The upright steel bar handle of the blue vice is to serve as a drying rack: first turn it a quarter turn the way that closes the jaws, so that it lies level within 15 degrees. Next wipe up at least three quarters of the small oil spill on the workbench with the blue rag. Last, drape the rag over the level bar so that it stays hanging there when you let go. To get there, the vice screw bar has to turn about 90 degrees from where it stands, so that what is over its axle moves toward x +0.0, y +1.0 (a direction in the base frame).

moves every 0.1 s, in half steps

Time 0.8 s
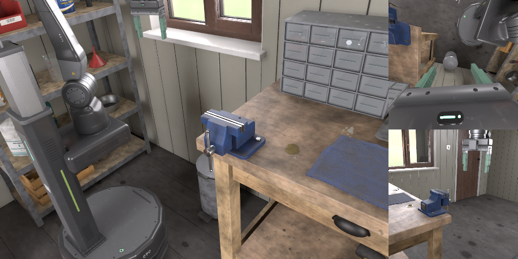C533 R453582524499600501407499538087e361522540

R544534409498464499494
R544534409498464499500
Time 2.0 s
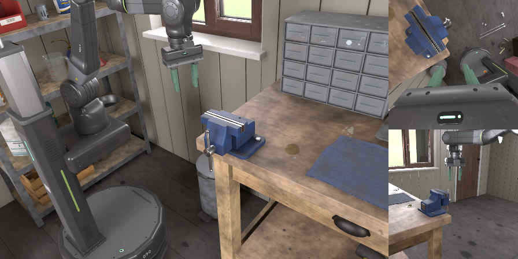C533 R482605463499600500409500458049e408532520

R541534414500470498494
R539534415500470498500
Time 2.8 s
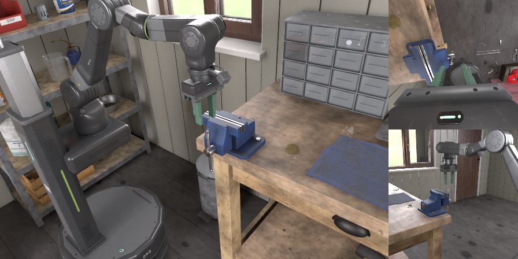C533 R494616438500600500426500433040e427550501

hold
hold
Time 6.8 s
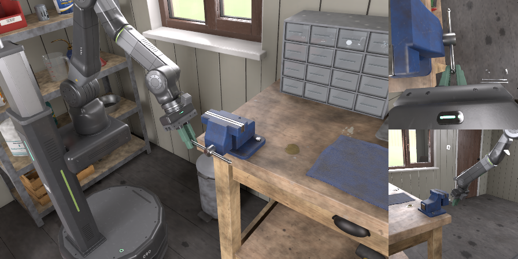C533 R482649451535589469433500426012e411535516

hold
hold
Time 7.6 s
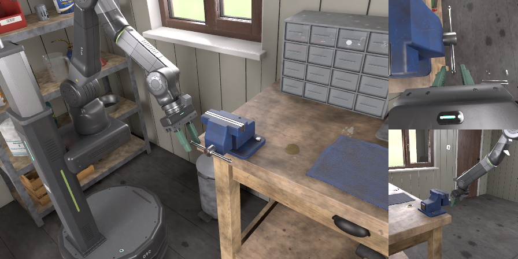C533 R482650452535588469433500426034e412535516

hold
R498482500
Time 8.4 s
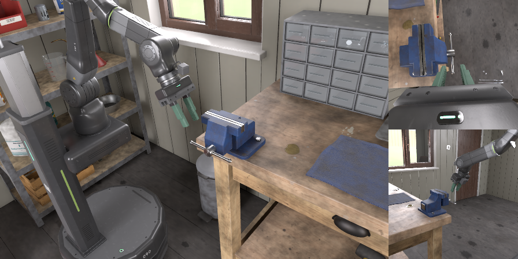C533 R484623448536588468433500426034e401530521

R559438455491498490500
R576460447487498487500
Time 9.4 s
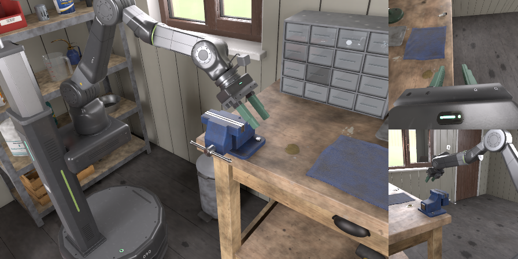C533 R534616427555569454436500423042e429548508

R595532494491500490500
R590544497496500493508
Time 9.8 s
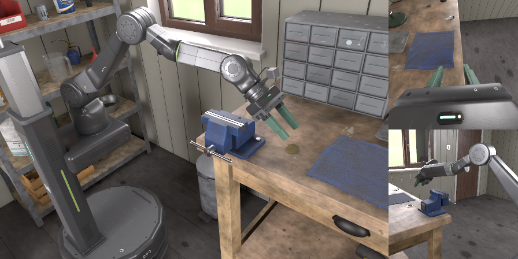C533 R554627426558566452436500423055e444564505

R575564505
R565558505500498500503
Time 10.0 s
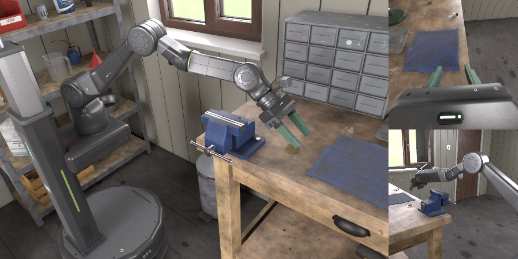C533 R562635426558566451436500423058e451574504

R548544503
R530526503500500498500
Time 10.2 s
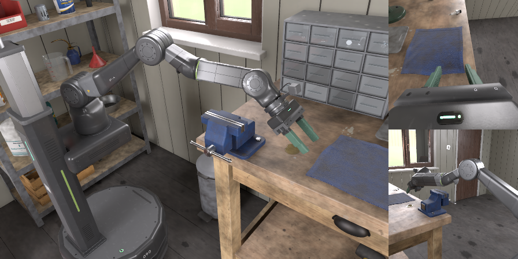C533 R567639427558566452436500423058e456582503

R511510504
hold
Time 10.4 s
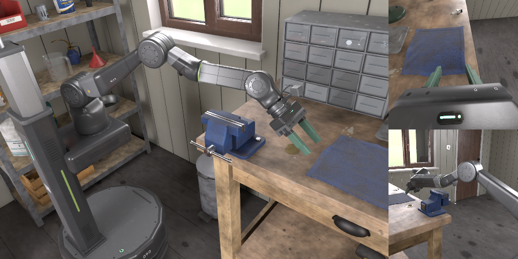C533 R568640427558566452436500423058e457584503

hold
hold
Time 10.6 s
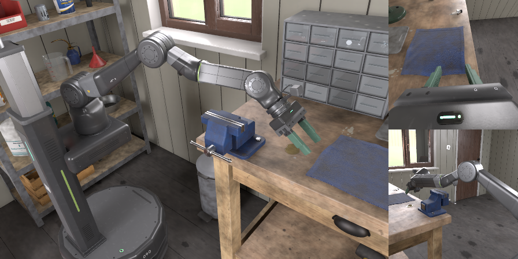C533 R568640427558565452436500423058e457584503

hold
hold
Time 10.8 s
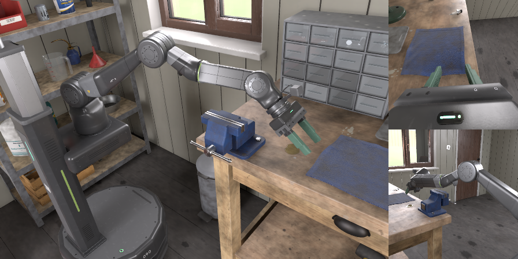C533 R568640427558566452436500423058e457584503

R496498499
hold
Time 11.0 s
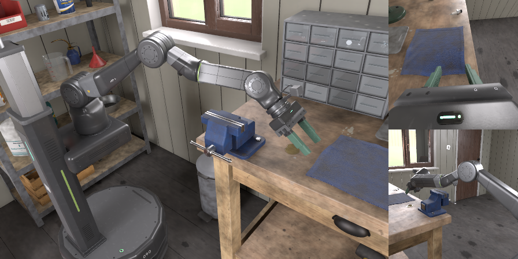C533 R568640426558566452436500423058e457584503

hold
hold
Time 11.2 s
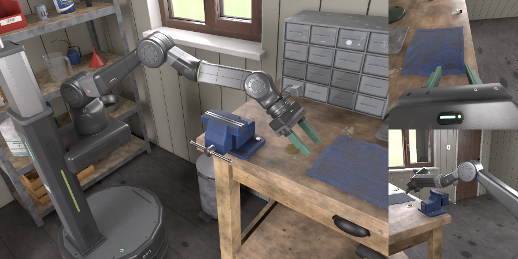C533 R568640426558566452436500423058e457584503

R506524490502500501497
R511550479503500503494
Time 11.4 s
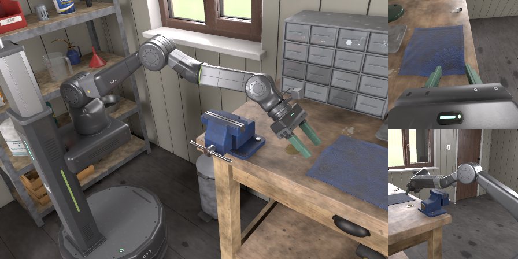C533 R569644425557567452436500423058e458586502

R515560476503502505500
R512550481503502503492
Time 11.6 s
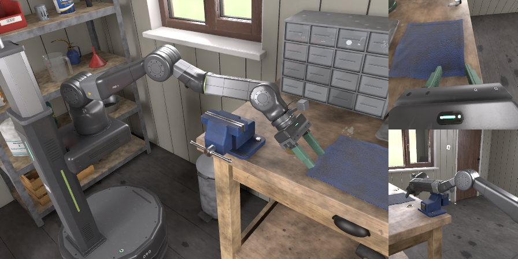C533 R571650422556568453435500424050e461595500

R505538488
R501526494
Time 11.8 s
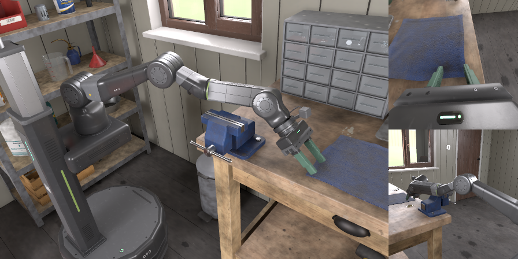C533 R572654421555569453435500424050e462601499

R500514498500500500500
R498506500500500500490
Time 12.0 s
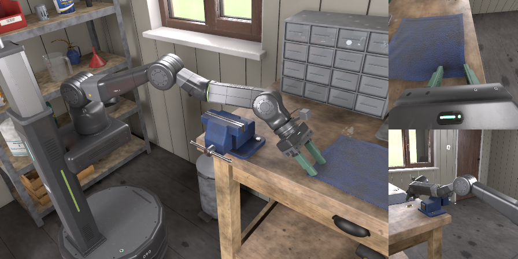C533 R572655421555569453435500424041e463603499

R495506503500500500490
R493504504500500500490
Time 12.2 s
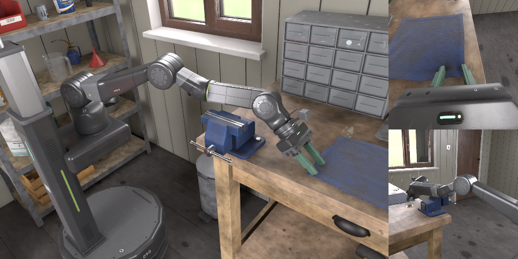C533 R571655421556568453435500424031e463602499

R493504504500500502490
R497504503500500502490
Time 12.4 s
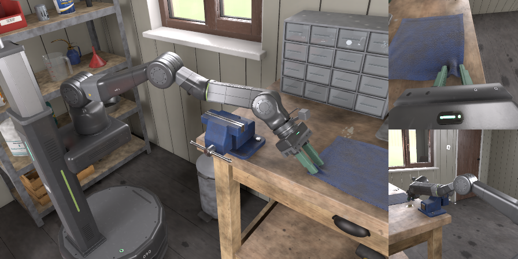C533 R571655421555568453435500424021e462601499

R497504503500500502490
R496504501500500500490
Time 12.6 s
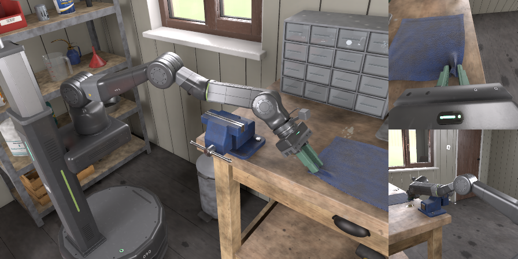C533 R571655421555569453435500424012e462601499

R496504501502500500490
R496504501502500501495
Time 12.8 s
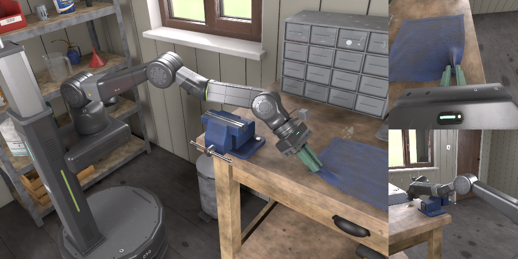C533 R571655421556569453435500424005e462601499

R496504501500500502495
hold
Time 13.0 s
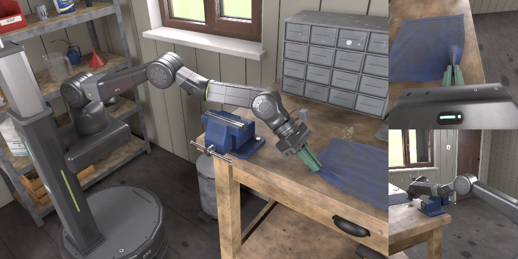C533 R571655421556569453435500424005e462601499

hold
R488490529506498509500
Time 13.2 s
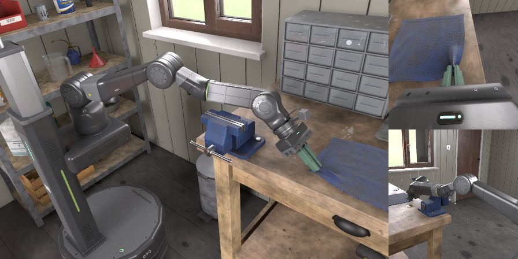C533 R571655422555569453435500424005e462601499

R481478558514494517490
R475478576518492523500
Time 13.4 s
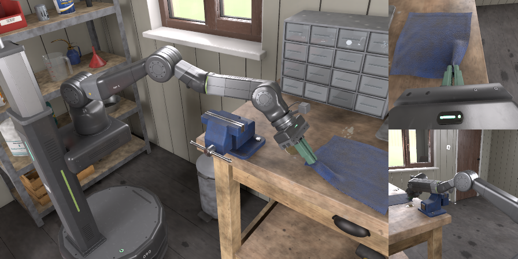C533 R569652429551576459437500422004e462596501

R470488583521492528500
R469496585523492529500
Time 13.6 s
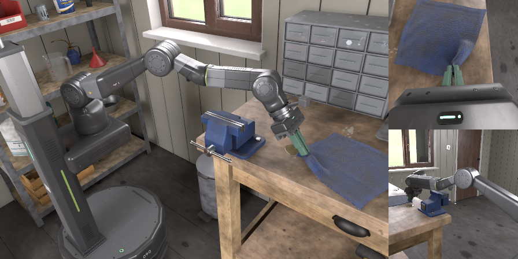C533 R566652438543584467440500420004e461592504

R467498588521492528500
R469496594515490521500
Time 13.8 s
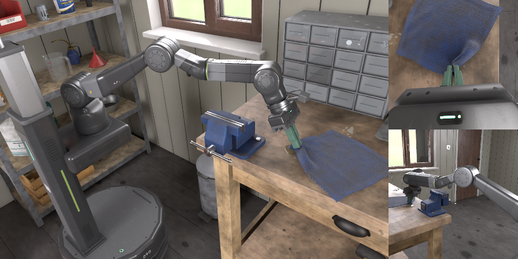C533 R563652448536590474442500418004e461590507

R471496601510488514500
R471496605507488511500
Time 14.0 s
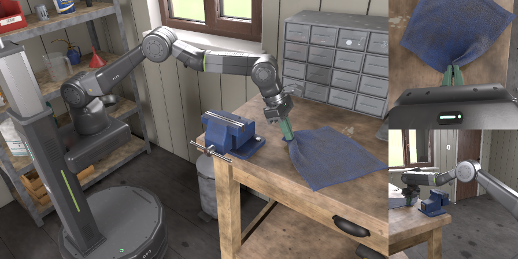C533 R560652459533592479446500416004e459583512

R474496607506488507500
R475488604503486505500
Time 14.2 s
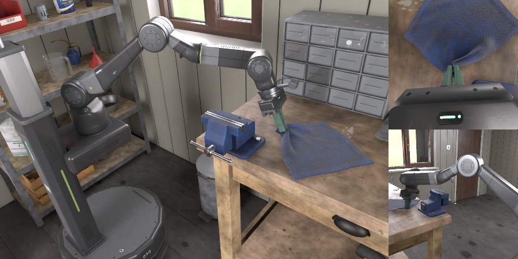C533 R557651471532593482450500413004e457575517

R475474594503488505500
R486452555
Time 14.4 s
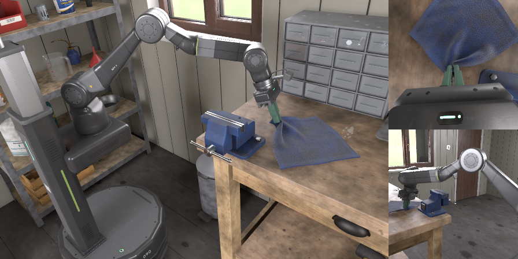C533 R555648481531594484453500412004e454569522

R497438505
R509452451500504502500
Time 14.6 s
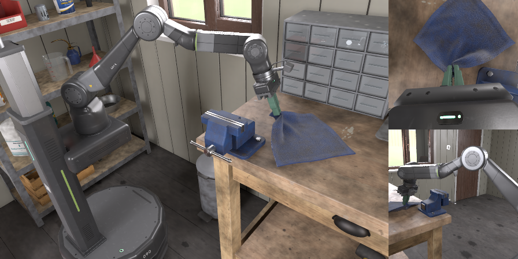C533 R555641479530594484453500412004e453567523

R519478413500510500500
R530514402497510495500
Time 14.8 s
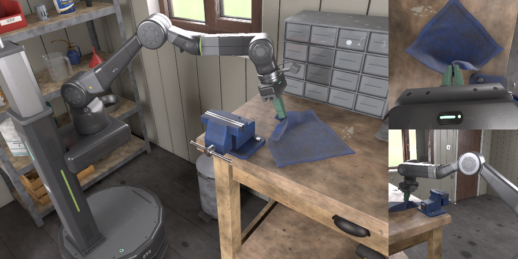C533 R558640468530594482449500414004e456573519

R534536410493510489500
R534548424491508488500
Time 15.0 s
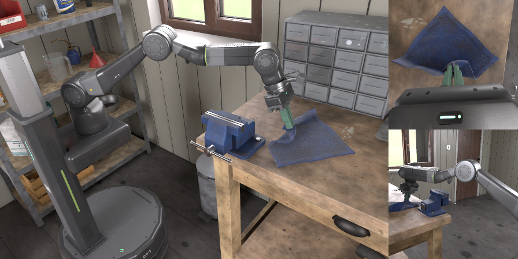C533 R562645459532592479446500416004e460582514

R528550438491506488500
R518548453493504489500
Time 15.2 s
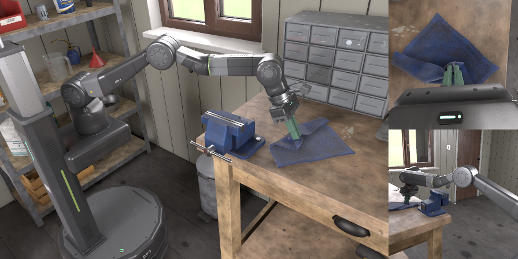C533 R565651452536590476444500417004e462589511

R506538466496504493500
R486520466500504498500
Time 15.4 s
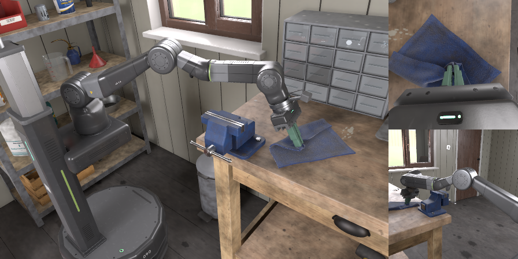C533 R566654449538589474443500418004e463592509

R471508464503506503500
R459508481509504512500
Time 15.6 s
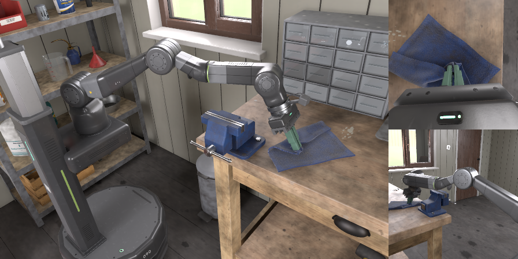C533 R563655445536590475442501419004e462592507

R457508508512502518500
R476508530508498515500
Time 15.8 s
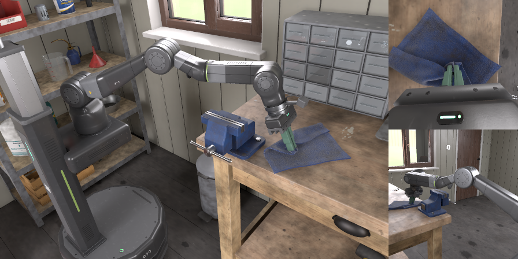C533 R559655447531593479441501419004e461591506

R504506542504496507500
R529506534497496497500
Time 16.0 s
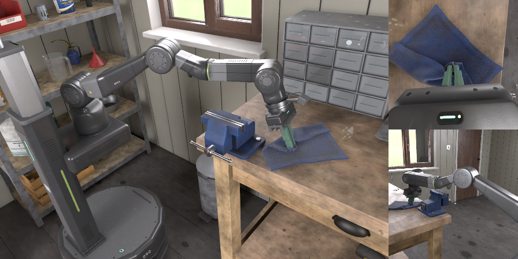C533 R560655451530593479443500418004e462591507

R540506513491496488500
R525504486490500486500
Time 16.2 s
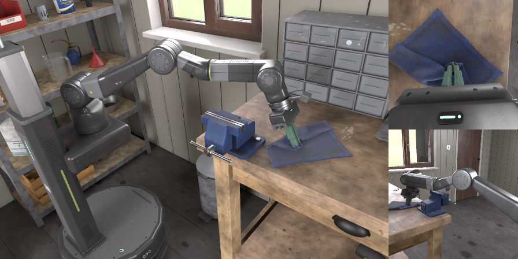C533 R565655451535591476444500417004e463593509

R502506465496504491500
R473506463502506501500
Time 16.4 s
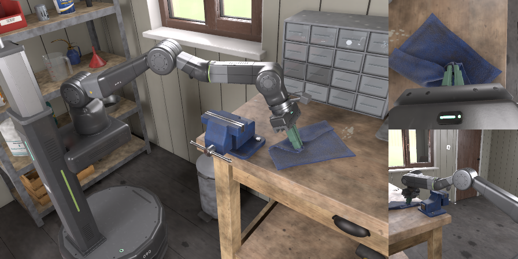C533 R564655447537589475442501418004e463593508

R458506477507504511500
R463508509510500514500
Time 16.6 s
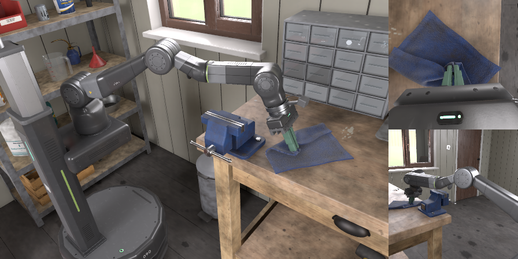C533 R560655445533592477441501419004e462591506

R480508536510498514500
R507506546504496507500
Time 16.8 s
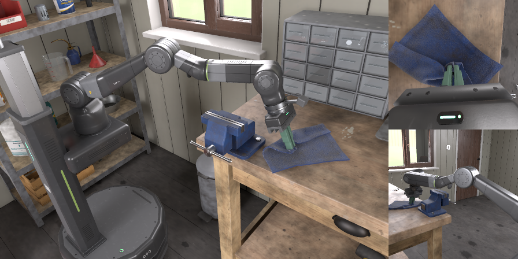C533 R559655449529593479442500418004e461591506

R528506539497494497500
R535506516493496489500
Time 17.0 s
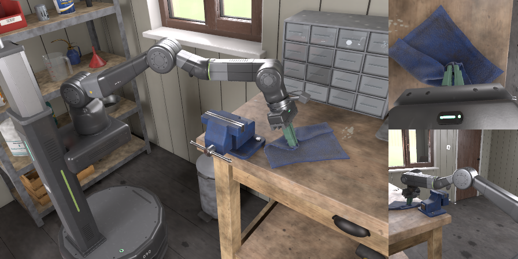C533 R563655452532592478444500417004e463592508

R530504497491498488500
R519506492494500491500
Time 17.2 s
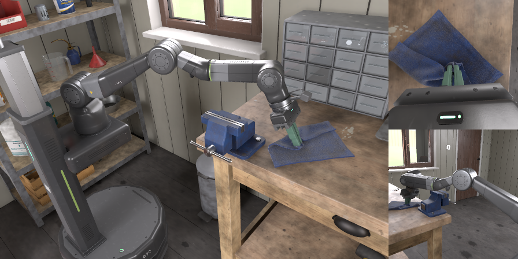C533 R566654451536590475444500417004e463593509

hold
hold
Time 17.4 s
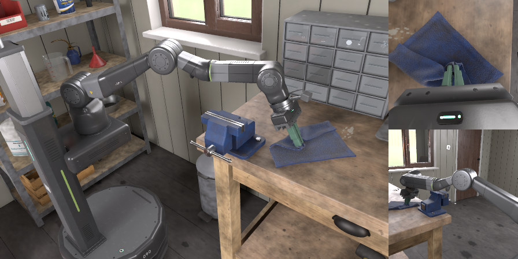C533 R566654451537589475444500417004e463593509

hold
hold
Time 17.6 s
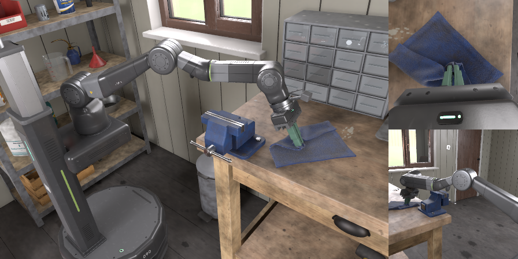C533 R566654451537589475444500417004e463593509

R489480496
R481450490500502500500
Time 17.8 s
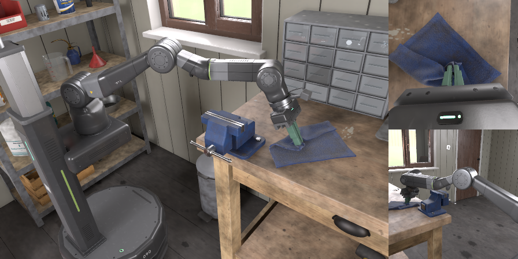C533 R565652450537589475444500417004e463592509

R472422484500504498500
R467406483497504497500
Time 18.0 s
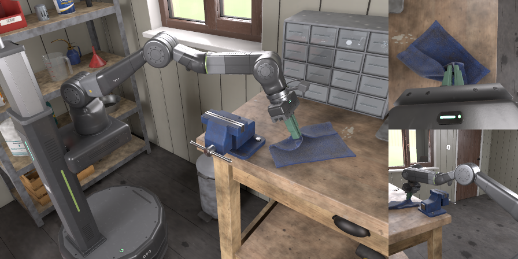C533 R562643448538589474442500418004e460586509

R464402480498504499500
R463406476500504498500
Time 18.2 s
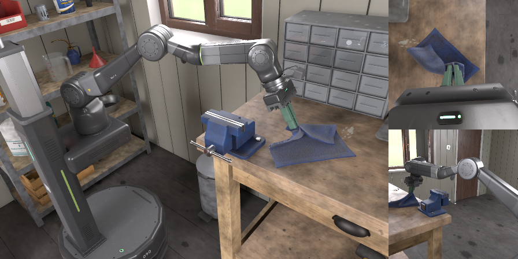C533 R559632446538588472441500419004e457580508

R460410470500504498500
R457410467498506499500
